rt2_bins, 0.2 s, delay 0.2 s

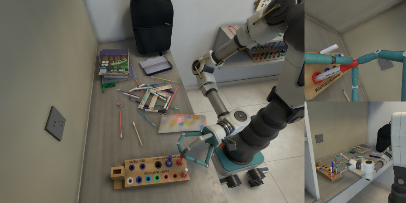R 509 90 137, 96 28 -3, 25 -79 57, 13, tips 0 -13 167, 11 6 167, -12 6 167. Base. Camera 622 250 697, -12 -60 -79, -97 23 -3

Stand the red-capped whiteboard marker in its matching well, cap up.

0 128 128 125 128 128 128 241 128 128 128 128 128 128 128 128 128 128 128 128
